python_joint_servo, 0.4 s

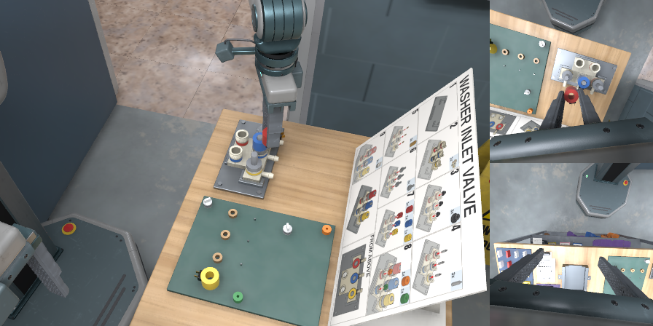R joints 101 56 -81 125 -75 101 -110, 475 -277 238, 0 0 -100, 0 100 0, 128. L joints 92 44 -91 103 -89 89 -90, 607 237 122, 0 -1 -100, -50 86 -1, 31. Torso joints 717. Camera 777 -346 776, -23 59 -78, 93 36 0
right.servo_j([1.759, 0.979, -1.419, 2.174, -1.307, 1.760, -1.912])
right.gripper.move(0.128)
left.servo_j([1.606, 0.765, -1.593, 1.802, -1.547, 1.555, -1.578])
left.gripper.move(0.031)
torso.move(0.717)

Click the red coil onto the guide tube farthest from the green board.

right.servo_j([1.758, 0.978, -1.420, 2.172, -1.309, 1.760, -1.913])
left.servo_j([1.584, 0.934, -1.589, 1.897, -1.569, 1.558, -2.068])
left.gripper.move(0.000)
